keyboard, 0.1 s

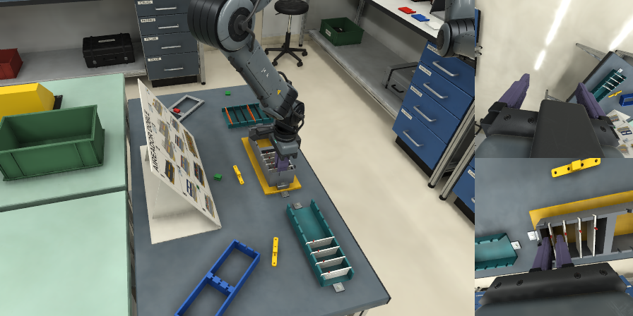R 141 716 747, 0 100 0, -25 0 97, 14. L 588 477 587, 0 100 0, -83 0 -55, 94. Base. Camera 1631, 1 67 74, 100 -1 0

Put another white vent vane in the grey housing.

R> d1 r9 s2
